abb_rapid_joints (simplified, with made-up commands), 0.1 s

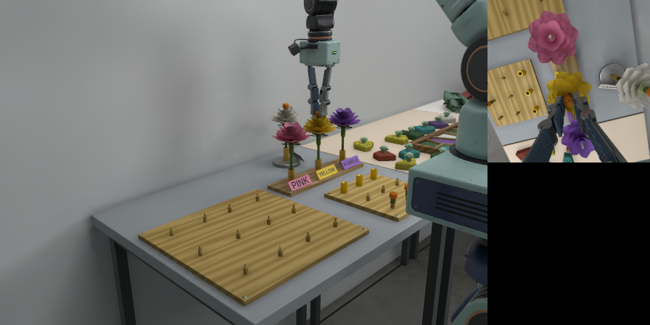R joints 19 39 0 81 0 60 -109, 572 -188 195, 0 0 -100, 100 1 0, 17. Torso joints 384. Base. Camera -254 817 475, 71 -62 -32, -67 -75 -4
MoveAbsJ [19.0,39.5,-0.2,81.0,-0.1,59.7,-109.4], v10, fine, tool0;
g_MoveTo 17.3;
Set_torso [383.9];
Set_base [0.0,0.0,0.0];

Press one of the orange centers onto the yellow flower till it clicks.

MoveAbsJ [18.9,39.6,-0.2,80.9,-0.1,59.8,-109.3], v10, fine, tool0;
g_MoveTo 8.8;
Set_base [-0.1,0.0,0.0];
